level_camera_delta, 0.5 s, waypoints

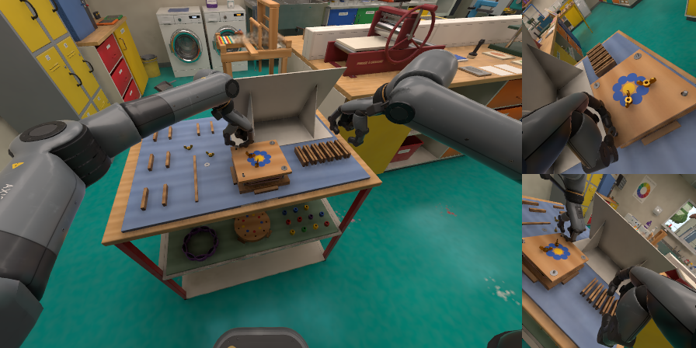R 230 332 449, 0 100 1, -40 -1 92, 17, tips 17 23 108, 26 70 109, 6 43 75, -13 40 67. L -84 439 546, -24 97 -9, -91 -26 -33, 4, tips 17 -31 107, 25 -58 110, 6 -45 63, -14 -43 56. Base. Head 0 47. Camera 521, 0 73 68, 100 0 0

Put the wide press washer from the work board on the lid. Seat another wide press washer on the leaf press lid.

R500500500500500500501t500500500i500500500m500500499r500500499 L499504499500500500496t502497499i500504497m500501504r500502504 B500500500 E501500
